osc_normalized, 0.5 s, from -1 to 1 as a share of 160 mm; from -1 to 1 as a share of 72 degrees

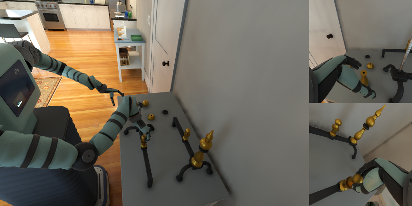R 520 -102 935, 0 0 -100, 50 -87 0, 23, tips 11 20 104, 18 56 106, 3 56 105. L 425 205 950, 32 -56 -77, -87 -50 0, 73, tips 13 3 105, 18 -82 106, 3 -82 106. Base. Camera 401 -538 1552, 27 72 -64, 95 -30 6

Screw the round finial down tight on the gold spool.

[0.000, 0.003, -0.003, 0.003, 0.002, 0.059, 0.36, -0.017, -0.104, 0.020, 0.007, 0.082, 0.020, -0.002, 0.036, 0.010, -0.001, -0.002, 0.001, 0.000, 0.000, 0.000, -0.80, 0.000, 0.000, 0.000, 0.000, 0.000, 0.000, 0.000, 0.000, 0.000, 0.000, 0.000, 0.000]
